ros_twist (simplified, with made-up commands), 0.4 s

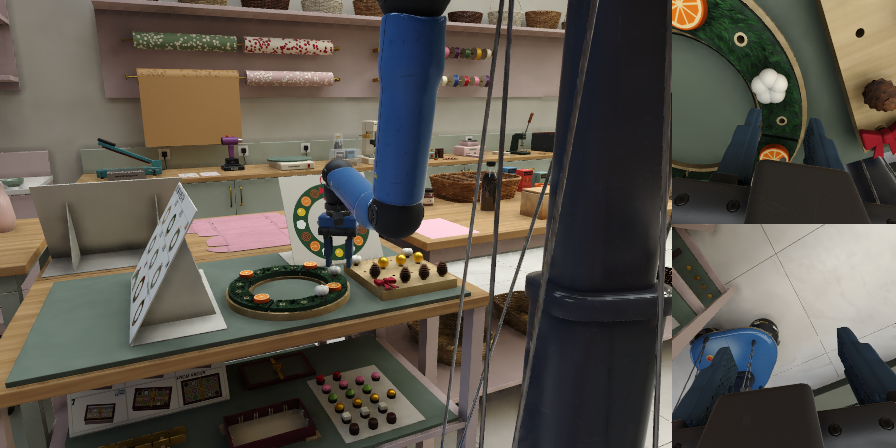R 555 -414 210, 0 0 -100, 0 -100 0, 94. L 436 305 92, -1 1 -100, -29 -96 0, 41. Base. Camera -683 404 466, 97 -8 -24, -9 -100 -1

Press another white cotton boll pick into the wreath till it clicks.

right_twist: {linear: {x: 0.000, y: 0.000, z: 0.000}, angular: {x: 0.00, y: 0.00, z: 0.00}}
right_gripper: {position: 0.094}
left_twist: {linear: {x: 0.217, y: -0.104, z: 0.005}, angular: {x: -0.01, y: 0.00, z: 0.52}}
left_gripper: {position: 0.041}
cmd_vel: {linear: {x: 0.000, y: 0.000}, angular: {z: 0.000}}
